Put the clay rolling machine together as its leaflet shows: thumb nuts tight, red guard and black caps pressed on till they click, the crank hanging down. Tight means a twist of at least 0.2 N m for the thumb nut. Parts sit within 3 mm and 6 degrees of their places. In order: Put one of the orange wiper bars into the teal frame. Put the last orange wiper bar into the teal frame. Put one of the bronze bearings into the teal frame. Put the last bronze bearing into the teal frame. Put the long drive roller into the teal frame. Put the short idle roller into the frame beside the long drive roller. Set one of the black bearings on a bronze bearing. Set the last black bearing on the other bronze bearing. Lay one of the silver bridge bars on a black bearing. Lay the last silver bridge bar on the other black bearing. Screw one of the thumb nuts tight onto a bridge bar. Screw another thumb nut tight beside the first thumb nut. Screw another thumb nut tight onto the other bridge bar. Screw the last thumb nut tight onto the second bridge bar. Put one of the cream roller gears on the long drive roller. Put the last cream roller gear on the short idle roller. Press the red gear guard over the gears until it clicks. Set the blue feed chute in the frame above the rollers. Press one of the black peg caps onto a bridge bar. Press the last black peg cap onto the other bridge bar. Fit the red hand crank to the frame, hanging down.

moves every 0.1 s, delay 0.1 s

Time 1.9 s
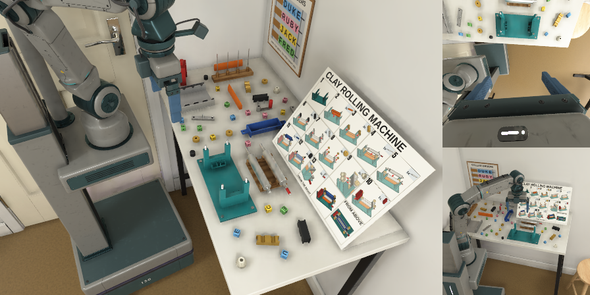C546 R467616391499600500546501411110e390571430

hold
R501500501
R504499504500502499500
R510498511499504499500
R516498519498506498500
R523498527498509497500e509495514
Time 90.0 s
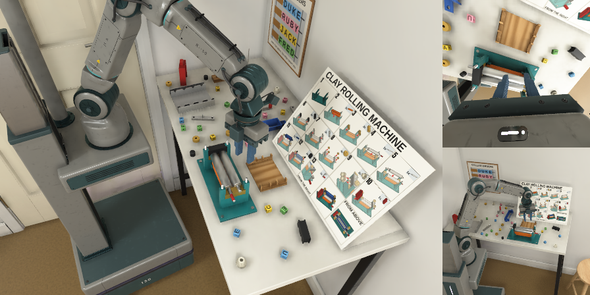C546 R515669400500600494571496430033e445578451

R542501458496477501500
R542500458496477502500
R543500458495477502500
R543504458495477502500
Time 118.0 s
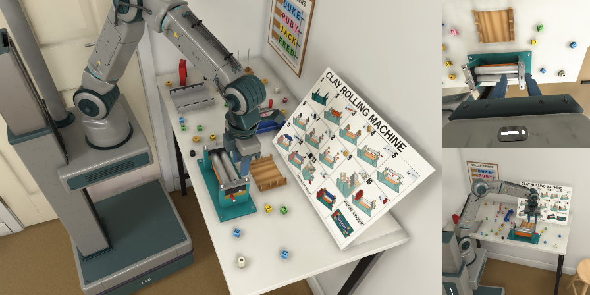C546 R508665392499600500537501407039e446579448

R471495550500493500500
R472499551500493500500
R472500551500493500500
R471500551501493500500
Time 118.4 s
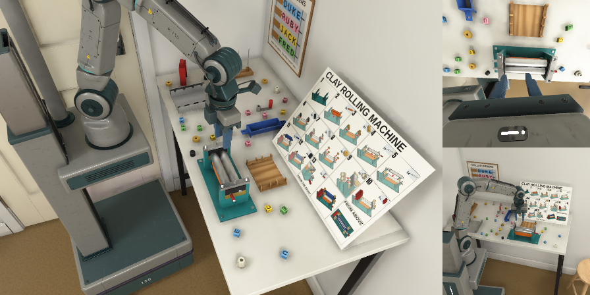C546 R496662413500600500547500412039e427570456

R471502550501493501500
R473508549500493501500
R474517547500492500500
R479531538501492500500
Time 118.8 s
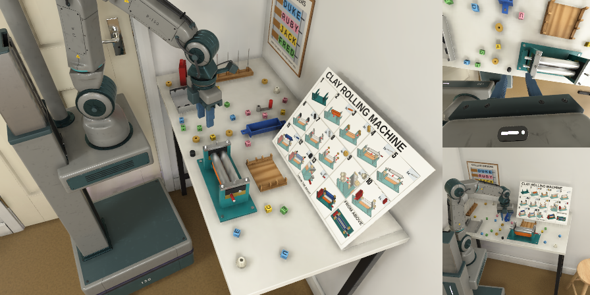C546 R484664435500600499556500417039e408566457

R484542529501492501500
R490546520500493501500
R492542514500494500500
R495531508
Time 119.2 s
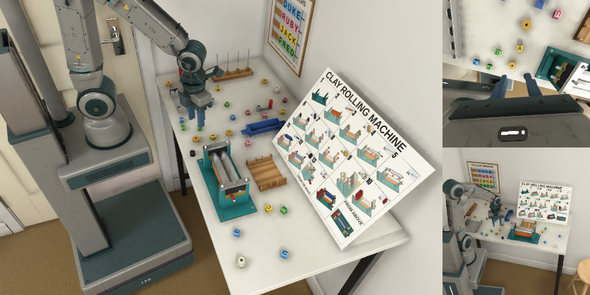C546 R476680448499600499565500424039e409566459

R498520503
R500509500
hold
R500500500
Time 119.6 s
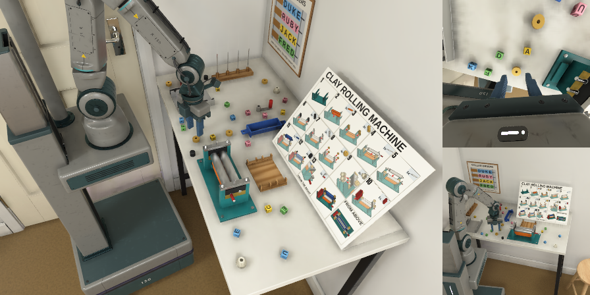C546 R475690450499600500567500426039e415567460

hold
R500501500
R500507500
R500515500
R500519500
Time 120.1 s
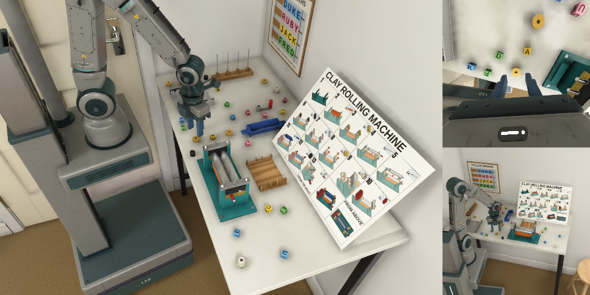C546 R475691450499600500567500426039e417567461

R500519500
R500515500
R500511500
R500506500
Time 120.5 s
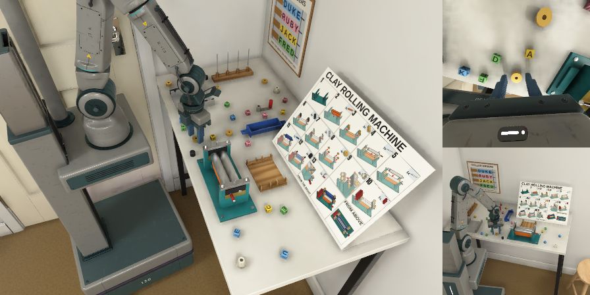C546 R475698450499600500567500426039e424569462

R500503500
hold
hold
R500499500500499500461
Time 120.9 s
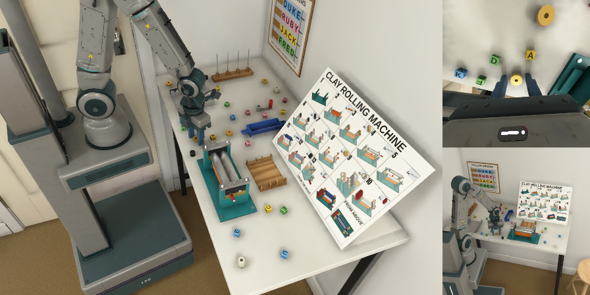C546 R475700450499600500567500426039e426570462

hold
R500500500
hold
hold
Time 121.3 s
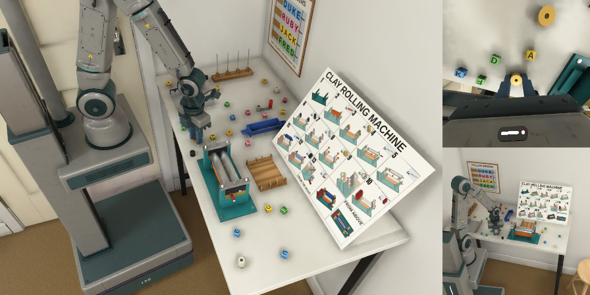C546 R475700450499600500568500427024e426570462

hold
R500491500
R501482499
R503472497500499500500
R506464494500498500500
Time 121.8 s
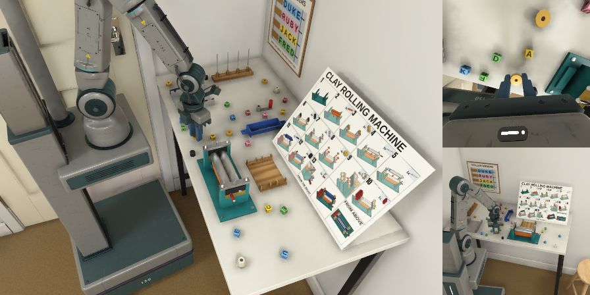C546 R475695450500600500568500427024e422569462

R508456491500498500500
R512451488500497500500
R519455481500497501500
R527464473500497501500
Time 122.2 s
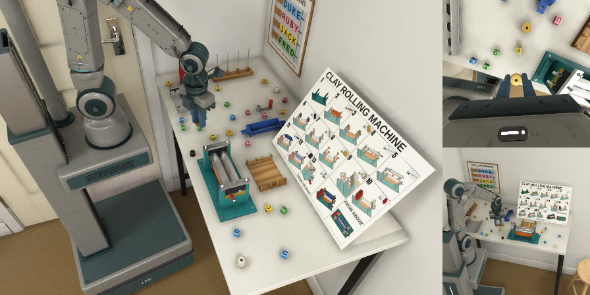C546 R480676445500600500571500430024e410566459

R534478466500496500500
R538490462500496500500
R536499463500497500500
R531503469
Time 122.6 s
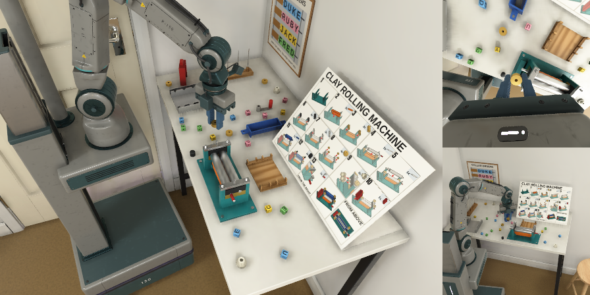C546 R494667431499600500574501433024e419568459

R519507481499499499500
R508510491
R502508498
hold
